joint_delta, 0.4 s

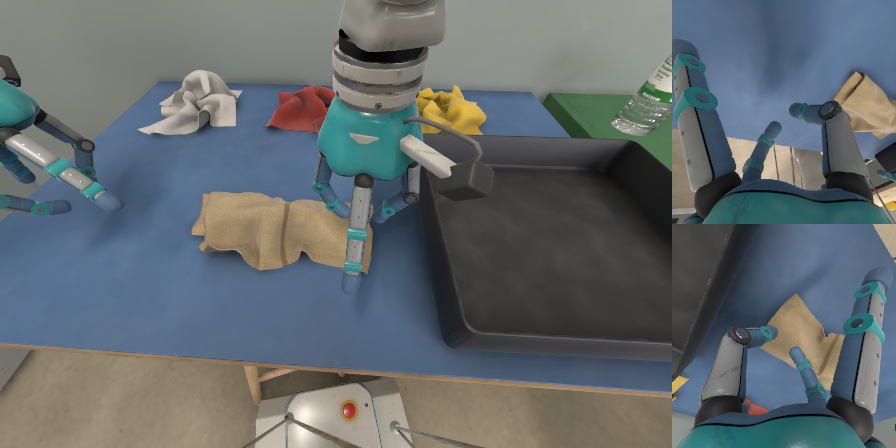R joints 69 30 -82 112 69 -83 25, 329 -67 67, 0 0 -100, 32 95 0, 23, tips 0 -18 123, 92 0 112, 0 18 123, -95 0 110. L joints 60 63 -75 110 -96 69 26, 393 249 74, -7 -16 -98, 85 -53 3, 17, tips 0 17 121, 94 0 110, 0 -13 121, -94 0 110. Torso joints 491. Base. Head -9 52. Camera 151 -11 278, 61 -9 -79, -15 -99 0

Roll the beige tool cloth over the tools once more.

R493498498513491496532501t500500500i504500496m500500500r498500498 L531456474533444539431510t500503502i502500498m500493502r498500499 B500500500
